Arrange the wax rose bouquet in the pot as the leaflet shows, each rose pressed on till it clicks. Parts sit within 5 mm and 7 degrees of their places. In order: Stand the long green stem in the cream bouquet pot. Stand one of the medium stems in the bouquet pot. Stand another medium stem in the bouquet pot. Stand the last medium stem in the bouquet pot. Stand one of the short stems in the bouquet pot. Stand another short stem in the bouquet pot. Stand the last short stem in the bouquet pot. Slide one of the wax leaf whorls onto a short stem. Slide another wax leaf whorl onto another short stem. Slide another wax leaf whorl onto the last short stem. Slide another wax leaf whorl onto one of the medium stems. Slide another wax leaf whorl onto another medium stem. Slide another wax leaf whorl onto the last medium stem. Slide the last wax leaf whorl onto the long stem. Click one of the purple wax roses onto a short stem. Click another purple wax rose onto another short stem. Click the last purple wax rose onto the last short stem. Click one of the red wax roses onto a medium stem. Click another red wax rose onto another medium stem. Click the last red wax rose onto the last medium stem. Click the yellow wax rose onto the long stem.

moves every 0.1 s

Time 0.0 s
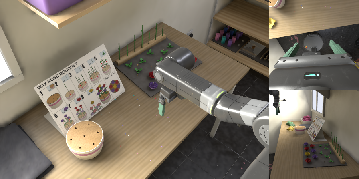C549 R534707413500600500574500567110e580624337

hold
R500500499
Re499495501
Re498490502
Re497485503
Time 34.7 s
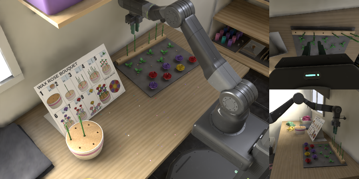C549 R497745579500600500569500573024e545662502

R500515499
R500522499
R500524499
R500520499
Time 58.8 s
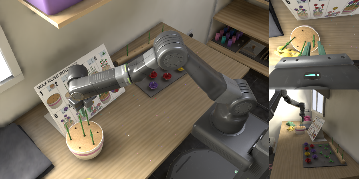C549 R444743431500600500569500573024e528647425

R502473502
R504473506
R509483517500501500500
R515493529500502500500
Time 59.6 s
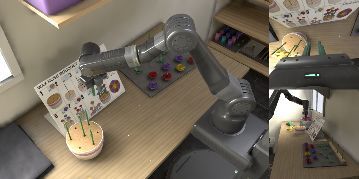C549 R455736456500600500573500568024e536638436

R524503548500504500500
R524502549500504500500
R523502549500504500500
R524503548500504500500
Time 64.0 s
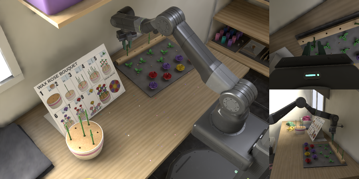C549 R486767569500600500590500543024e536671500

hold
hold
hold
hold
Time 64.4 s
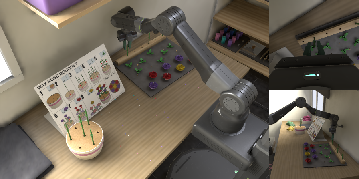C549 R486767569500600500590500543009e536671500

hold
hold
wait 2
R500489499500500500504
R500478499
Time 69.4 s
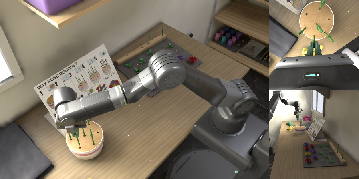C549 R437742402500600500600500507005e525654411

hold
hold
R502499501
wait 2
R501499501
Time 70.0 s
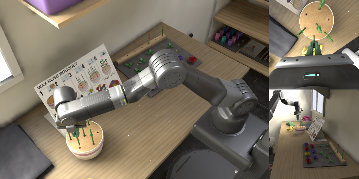C549 R437742402500600500600500507005e525654411

hold
hold
R502501498
R502504496
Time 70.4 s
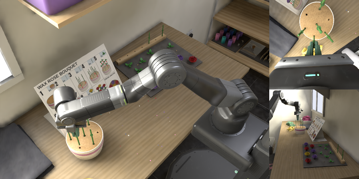C549 R437742402500600500600500507005e525654411

R502505496
R501506498
R501507500
R502508500
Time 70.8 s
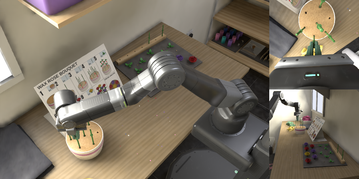C549 R437745401500600500600500507005e524655410

R502510500
R501513500
R501516500
R501516500
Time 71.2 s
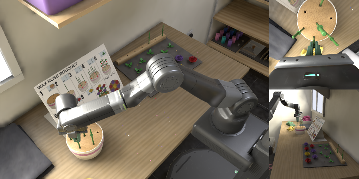C549 R437751401500600500600500507005e522658409

R501513500
R502510501
R502505501
hold
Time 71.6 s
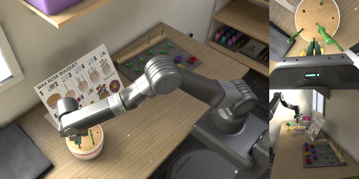C549 R437756401500600500600500507005e521659409

R501500500
hold
R501500500500500500519
hold
hold
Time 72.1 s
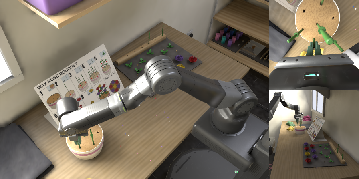C549 R437756401500600500600500507005e521659409

hold
hold
hold
hold
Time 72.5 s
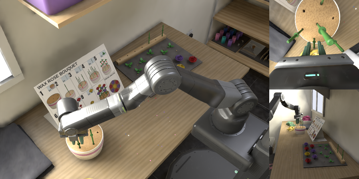C549 R437756401500600500600500507024e521659409

hold
hold
R502489500
R502478500
R504467501
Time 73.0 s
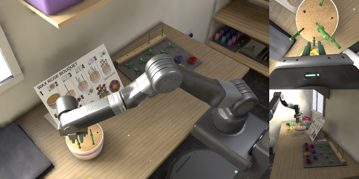C549 R437753401500600500600500507024e523657409

R508462503
R516461506
R524466510
R531478513
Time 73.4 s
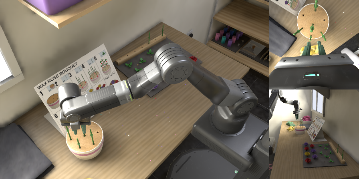C549 R443736403500600500600500507024e530647412

R534491517
R529498526
R521500536
R518501545
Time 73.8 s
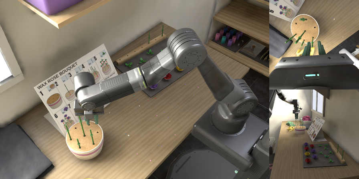C549 R454734412500600500600500507024e539637418

R519502550
R520502552
R520503552
R520503552
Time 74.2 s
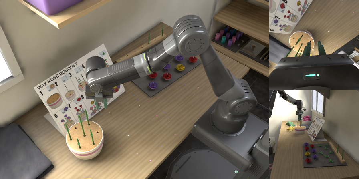C549 R462736436500600500600500507024e543633428

R520502552
R520502551
R520502551
R520503552
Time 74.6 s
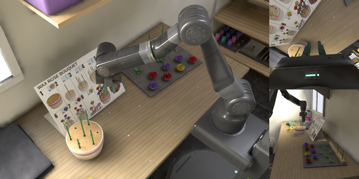C549 R469737456500600499600500507024e547630438

R520503552
R520503551
R520502551
R520502552
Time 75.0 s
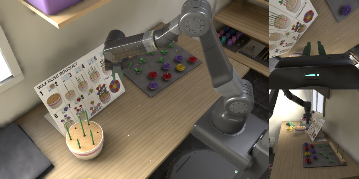C549 R478739481500600499600500507024e549630448

R520503552
R520503551
R520502551
R520502551
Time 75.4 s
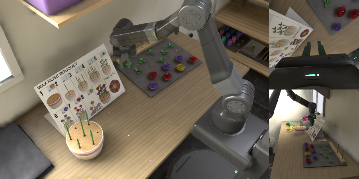C549 R486740503500600499600500507024e550631459

R520504551
R519505551
R519506551
R519506551
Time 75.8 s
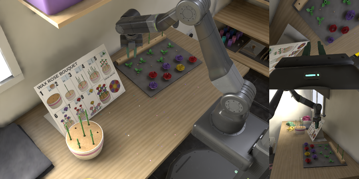C549 R494743525500600499600500507024e551635471

R520508551
R520508551
R519508550
R519508550
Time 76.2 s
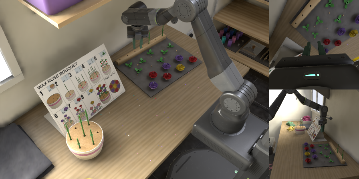C549 R502746548500600499600500507024e551641484

R519509550
R519509551
R519509550
R519508550
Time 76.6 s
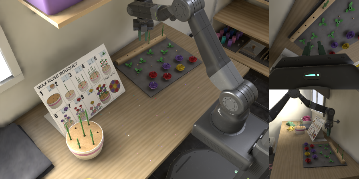C549 R510750570500600499600500507024e552651498

R519508550
R519508549
R518508546
R514506537
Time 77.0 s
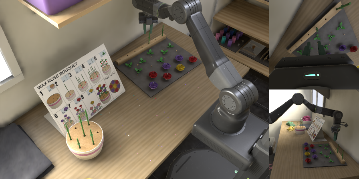C549 R517754589500600499600500507024e554665511

R510504525
R505501512
hold
R500499499
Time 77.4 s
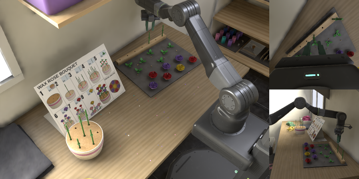C549 R520755598500600500600500507024e555671516

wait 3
R499499498
R499499497
hold
hold
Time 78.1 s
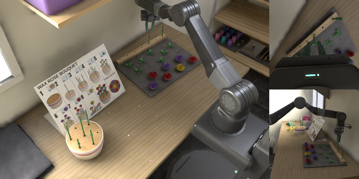C549 R520755598500600500600500507024e555671516

hold
R500507499
R500515499
R500523499
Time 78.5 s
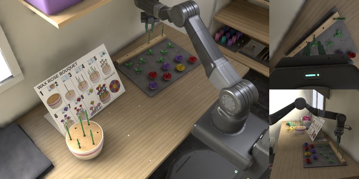C549 R520760598500600500600500507024e554672516

R500524499
R500519498
R500510498
R500503499
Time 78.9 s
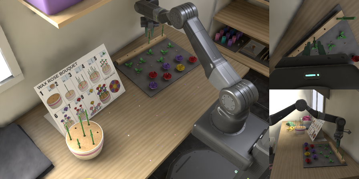C549 R520767598500600500600500507024e553676517

R501501499
hold
R500499499500500500476
hold
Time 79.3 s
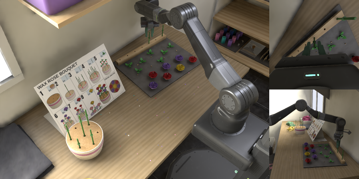C549 R520767598500600500600500507024e553676518

hold
hold
hold
hold
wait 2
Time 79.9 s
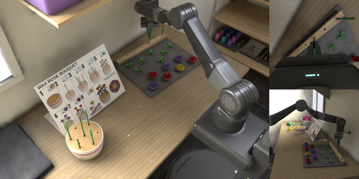C549 R520767598500600500600500507005e553676518

R500488498500500500504
R500477498
R498469494
R494468488
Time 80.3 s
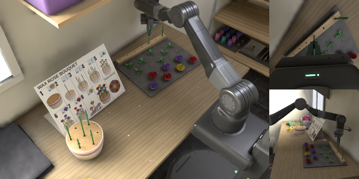C549 R520761598500600500600500507005e554672516

R486472474
R480477461
R477478454
R476478453
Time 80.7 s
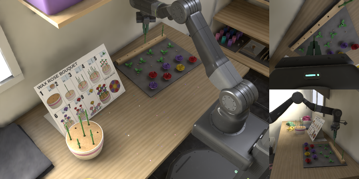C549 R512749583500600500600500507005e552659505

R475478453
R475478453
R476478453
R476478453
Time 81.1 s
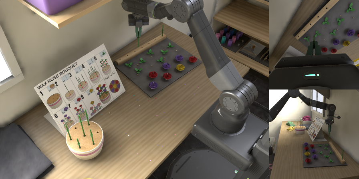C549 R501740563500600500600500507005e550648492

R475478452
R475478452
R476478453
R476478454
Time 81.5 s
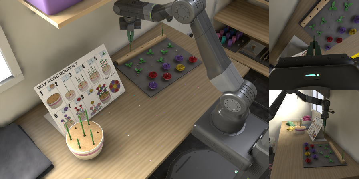C549 R490731543500600500600500507005e549640479

R476479453
R476481452
R475484452
R475487451
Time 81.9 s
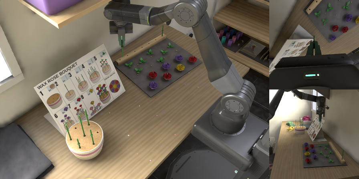C549 R480723523500600500600500507005e548635467

R474492451
R474496450
R474500450
R474502450
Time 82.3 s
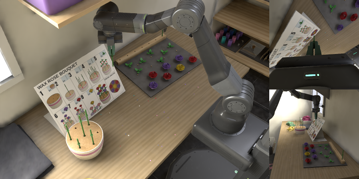C549 R468721501501600500600499507005e544635457

R475505451
R475507451
R475510451
R475513451
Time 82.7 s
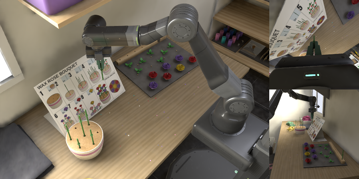C549 R457725480501600500600499507005e538637448

R475514452
R476515453
R476516453500500501500
R476516452
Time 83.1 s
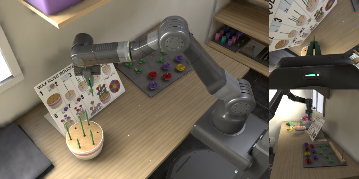C549 R445732459501600500600499507005e531643439

R475515452
R476515453
R476515454
R477514455
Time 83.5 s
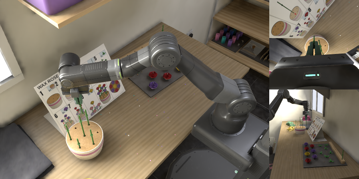C549 R436738441500600500600500507005e523653429

R482511464
R488508475
R495503488
hold
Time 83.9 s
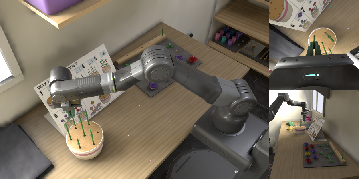C549 R428743427500600500600500507005e518660423

hold
hold
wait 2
R502499501
R503499501
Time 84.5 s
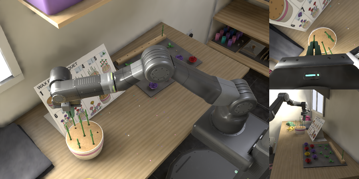C549 R428743427500600500600500507005e518660423

hold
hold
hold
R502501499
R503503497
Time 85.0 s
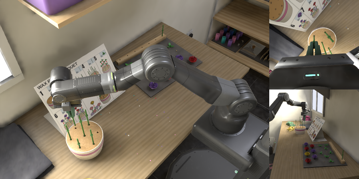C549 R428743427500600500600500507005e518660423

R503505497
R502505498
R501506499
R501508500
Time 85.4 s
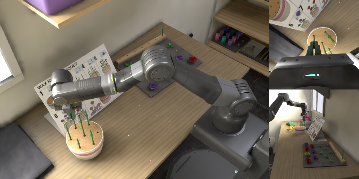C549 R429746426500600500600500507005e518660422

R501510500
R502513500
R502516500
R502517500
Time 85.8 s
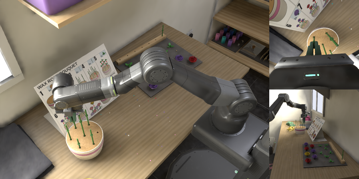C549 R429751426500600500600500507005e517662422

R502514500
R502509500
R502504500
hold
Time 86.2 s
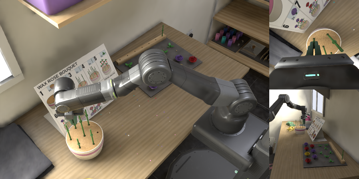C549 R429756426500600500600500507005e516664422

hold
R501500500500500500519
hold
hold
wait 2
